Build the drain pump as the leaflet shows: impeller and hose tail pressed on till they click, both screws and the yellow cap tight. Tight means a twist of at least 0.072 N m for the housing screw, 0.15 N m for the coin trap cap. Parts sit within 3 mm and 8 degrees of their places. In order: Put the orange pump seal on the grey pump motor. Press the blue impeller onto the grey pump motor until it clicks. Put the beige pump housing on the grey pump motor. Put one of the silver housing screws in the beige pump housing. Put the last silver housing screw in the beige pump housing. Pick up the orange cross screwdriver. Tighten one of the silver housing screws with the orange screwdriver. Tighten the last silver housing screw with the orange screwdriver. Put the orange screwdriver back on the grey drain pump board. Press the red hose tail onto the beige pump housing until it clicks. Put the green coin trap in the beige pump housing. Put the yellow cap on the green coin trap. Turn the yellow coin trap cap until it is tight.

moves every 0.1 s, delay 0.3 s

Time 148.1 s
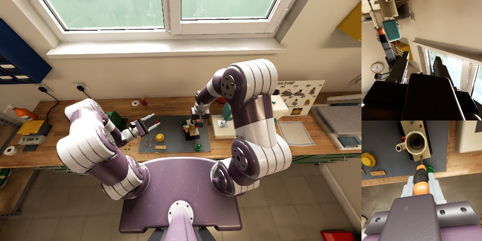C560 R523664341499600500595501532028e534549302 L462659346578507562444466575054e419586305

R501500501501438499500
R501499500501439499500
R501499500501439499500
R501499501501439499500
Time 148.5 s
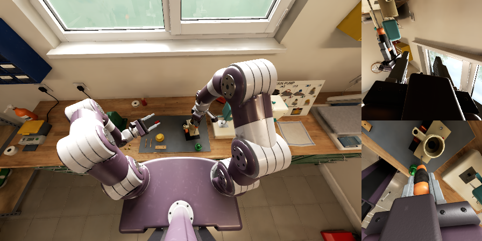C560 R524664341499600499534501594028e534549303 L462659346578507562444466575054e419586305

R500499501501439499500
R499499501501439499500
R499499500501439499500
R499500500500443499500
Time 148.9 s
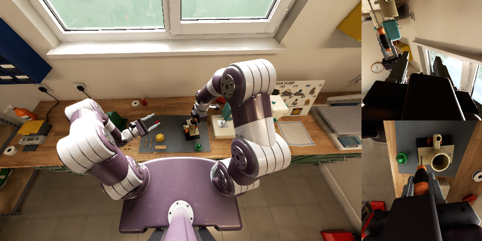C560 R524664342500600500449500586028e534549303 L462659346578507562444466575054e419586305

R500503499500463500500
R500506499500488500500
R501504498500512500500
R501502499500529501500
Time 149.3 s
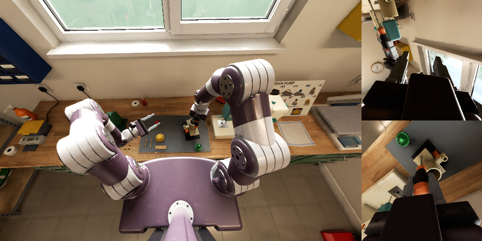C560 R523664343500600499404501528028e534550304 L462659346578507562444466575054e419586305

R502502498500542501500
R502502498500550501500
R502502497500554501500
R502502497500555501500
